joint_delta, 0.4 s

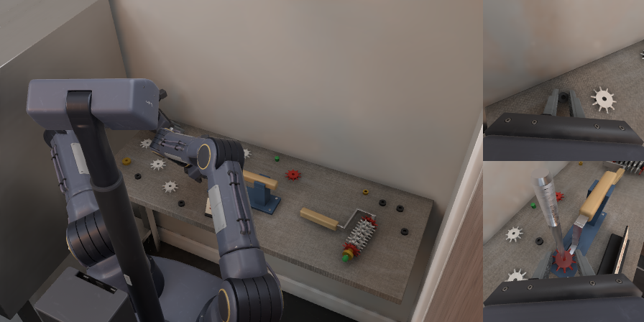R joints -42 83 15 54 -68 89 -51, 510 132 55, 39 -55 -74, -81 -58 0, 44. L joints 46 64 38 57 -17 37 118, 687 404 16, 58 -35 -74, -51 -86 0, 20. Torso joints 511. Base. Camera -430 -478 1192, 63 36 -69, 46 -89 -4

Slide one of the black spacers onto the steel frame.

R467441517546530544520492 L503427521556508540514480 B500500500
